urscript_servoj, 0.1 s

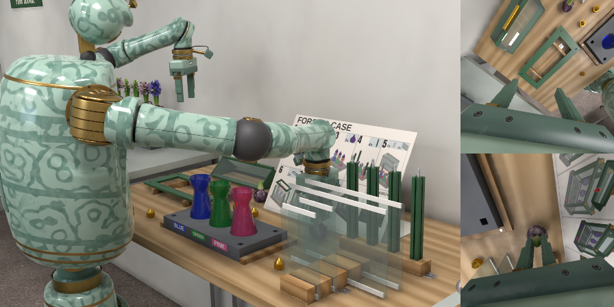R joints 87 20 -91 62 -126 95 -99, 605 -153 63, 0 1 -100, 92 39 1, 15. L joints 134 78 -104 110 155 -135 47, 403 412 317, 0 0 -100, -61 -79 0, 74. Torso joints 290. Base. Camera 5 -1465 600, 27 93 -24, 96 -29 -5
servoj([1.5244, 0.3542, -1.5946, 1.0766, -2.1986, 1.6601, -1.7322]) # right
rq_move(219) # right
servoj([2.3444, 1.3575, -1.8132, 1.9270, 2.6973, -2.3610, 0.8166]) # left
rq_move(83) # left
set_torso([0.290])
set_base([0.000, 0.000, 0.0000])

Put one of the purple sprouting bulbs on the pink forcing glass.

servoj([1.5537, 0.3646, -1.5974, 1.1019, -2.1916, 1.6877, -1.7313]) # right
rq_move(224) # right
set_base([0.000, 0.000, -0.0001])
